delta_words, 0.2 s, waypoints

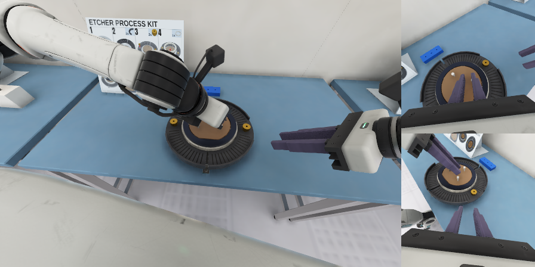R 219 299 205, -42 76 49, 76 0 64, 33. L 55 301 296, 41 77 49, 77 0 -64, 19. Camera 413, 0 79 61, 100 0 0

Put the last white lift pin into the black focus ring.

R left 1 up 1 tipaway 0 L left 129 up 28 away 57 ccw 17 open 51
